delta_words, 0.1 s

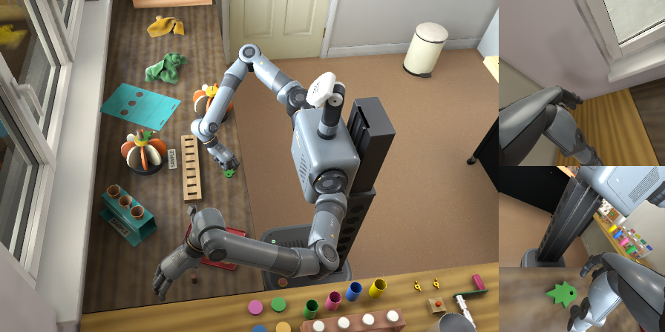R -60 1484 1170, 2 100 -2, 83 -3 -56, 36, tips 17 10 115, 27 81 116, 6 44 75, -13 40 66. L -168 1116 495, 0 100 0, 83 0 56, 96, tips 17 13 122, 29 -106 123, 6 -107 125, -18 -107 121. Base. Camera 1541, 2 78 62, 100 -3 0

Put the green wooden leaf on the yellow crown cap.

R right 1 down 27 near 8 ccw 2 close 5t500505498i500496498m500500499r500500499 L right 0 B500500500
